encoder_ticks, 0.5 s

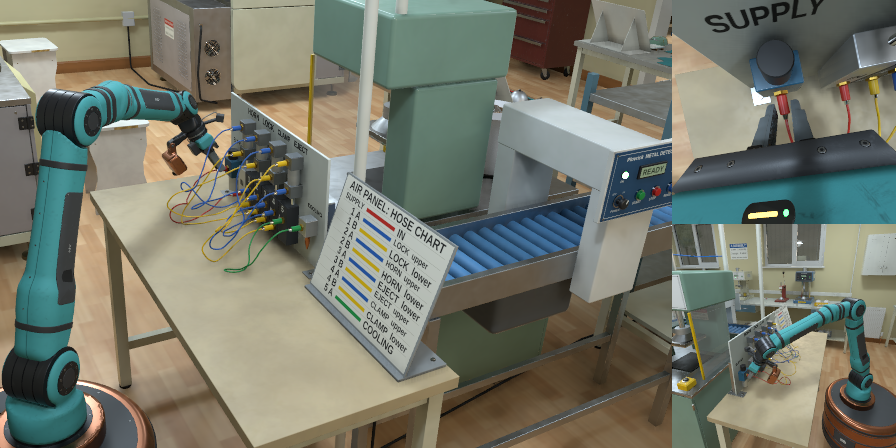R joints -27 16 92 -30 59 -124, 823 280 115, 43 -26 -87, -30 -94 14, 20. Camera -535 -1412 984, 67 59 -44, 68 -73 5
1741,2231,3093,1706,2715,632,20

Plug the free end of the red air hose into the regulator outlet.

1696,2179,3071,1765,2858,724,20
